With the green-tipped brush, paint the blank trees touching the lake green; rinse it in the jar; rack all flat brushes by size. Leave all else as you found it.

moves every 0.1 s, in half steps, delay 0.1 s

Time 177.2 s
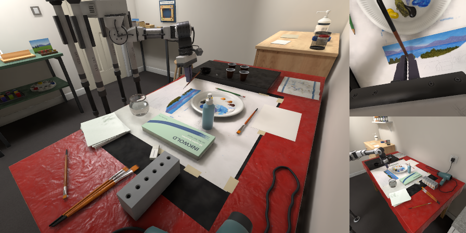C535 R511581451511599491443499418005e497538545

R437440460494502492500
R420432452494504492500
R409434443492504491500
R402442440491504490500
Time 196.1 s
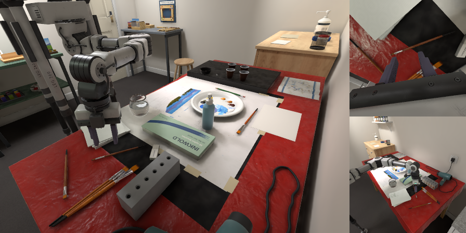C535 R440587346496600496596505526046e458533437

R498492499505426465500
R498490499501426462500
R497488497496426461500
R497488500492428460500
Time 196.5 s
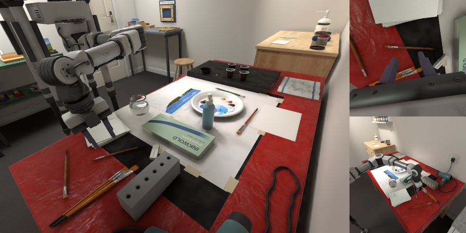C535 R439585346521598505569482570046e454524429

R497488500488430459500
R497490500483432458500e463460456
R496488499480434455500e457458454
R497486497477438455500e452452455
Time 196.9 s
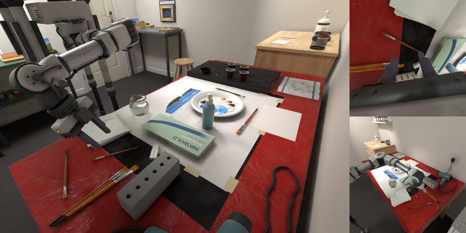C535 R439582346546587515514476596046e445515418

R496488499475444455500e453466456
R498488499476452460500
R497492500482462469500
R500494500488476480500
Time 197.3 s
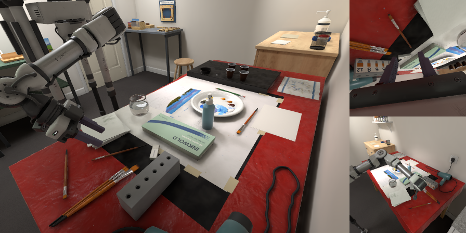C535 R438580346564574522473495596046e437511410

R499496502
R499498502498498499500
hold
hold
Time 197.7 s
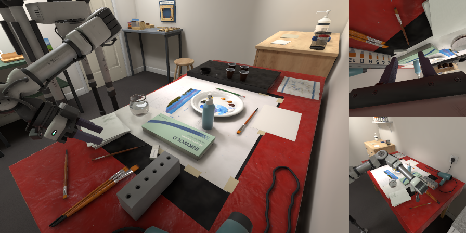C535 R438579346566571524465500594046e436511409

R516528506500498500489
R535556511500498500477
R547572516502498501500
R544568516502498501474
